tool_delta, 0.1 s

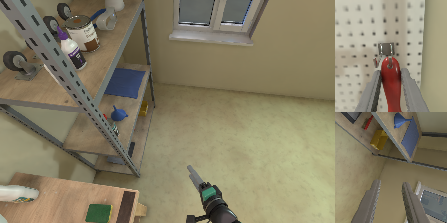R 89 639 139, -33 56 76, -22 -83 51, 34. L -651 301 100, -99 6 12, 12 -5 99, 30. Base. Camera 1709, 0 84 55, 100 0 0

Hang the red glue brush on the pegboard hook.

R500500500 L498500504499521500491 B500500500
